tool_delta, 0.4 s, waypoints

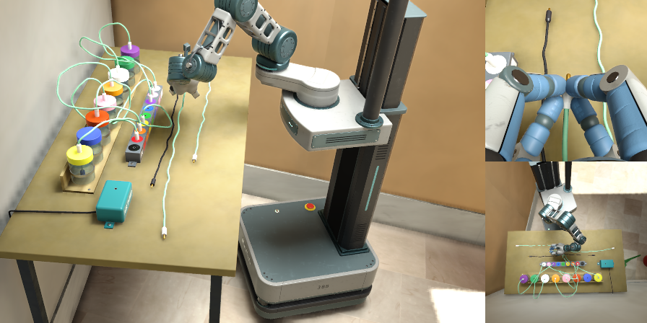R -134 932 1630, 1 62 78, 66 59 -47, 13, tips 0 -13 156, 12 0 155, 0 20 157, -17 0 157. Base. Camera 1049, 4 61 79, 100 -6 0

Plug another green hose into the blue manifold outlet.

R520475488496481528487t500504498i495500498m500489495r510500495 B500500500
